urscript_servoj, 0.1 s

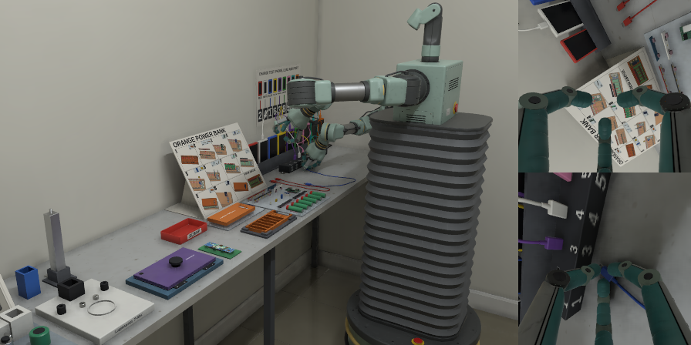R joints 50 19 -77 92 49 -107 -57, 576 -102 16, 57 -19 -80, -76 26 -60, 13, tips 0 -15 147, 14 5 146, -14 6 146. L joints 92 52 -104 135 62 -94 121, 527 217 238, 73 0 -68, -68 0 -73, 36, tips 0 26 132, 22 -13 133, -23 -13 132. Torso joints 385. Base. Camera -471 1924 679, 52 -80 -29, -84 -54 0
servoj([0.8696, 0.3321, -1.3360, 1.6125, 0.8630, -1.8692, -1.0016]) # right
rq_move(231) # right
set_thumb([0.000, -0.015, 0.147]) # right
set_index([0.014, 0.005, 0.146]) # right
set_middle([-0.014, 0.006, 0.146]) # right
servoj([1.6103, 0.9013, -1.8183, 2.3480, 1.0877, -1.6351, 2.1102]) # left
rq_move(191) # left
set_thumb([0.000, 0.026, 0.132]) # left
set_index([0.022, -0.013, 0.133]) # left
set_middle([-0.023, -0.013, 0.132]) # left
set_torso([0.385])
set_base([0.000, 0.000, 0.0000])

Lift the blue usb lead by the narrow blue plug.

servoj([0.8685, 0.3324, -1.3383, 1.6070, 0.8602, -1.8629, -1.0041]) # right
rq_move(242) # right
set_thumb([0.000, -0.010, 0.147]) # right
set_index([0.012, 0.006, 0.147]) # right
set_middle([-0.010, 0.006, 0.147]) # right
set_index([0.023, -0.013, 0.132]) # left
set_base([0.000, 0.000, 0.0004])
